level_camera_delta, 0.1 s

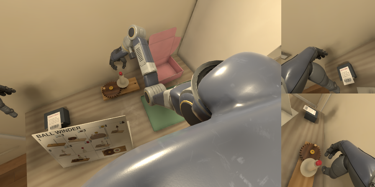R -130 544 474, 0 100 0, -100 0 -7, 30, tips 15 25 124, 24 70 125, 6 69 125, -10 40 66, -22 39 59. L -500 405 176, 0 100 0, 55 0 -84, 96, tips 15 12 123, 21 -106 124, 4 -106 125, -13 -107 122, -28 -104 102. Base. Head -33 62. Camera 795, 0 88 47, 100 0 0

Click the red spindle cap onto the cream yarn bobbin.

R500500500500500500505t539525491i502536496m500528503r499503519l500500509 L500500500500500500500 B500500500
